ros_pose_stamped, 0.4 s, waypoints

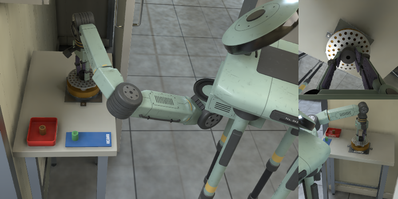R 743 -3 944, 0 0 -100, 83 -55 0, 37. Camera 204 1013 1919, 17 -70 -69, -93 -34 12
pose: {position: {x: 0.7435, y: -0.0035, z: 0.9440}, orientation: {x: -0.881, y: -0.473, z: 0.001, w: 0.002}}
gripper: {position: 0.0365}

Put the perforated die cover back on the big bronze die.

pose: {position: {x: 0.7435, y: -0.0029, z: 0.9440}, orientation: {x: -1.000, y: -0.004, z: 0.000, w: 0.002}}
gripper: {position: 0.0254}
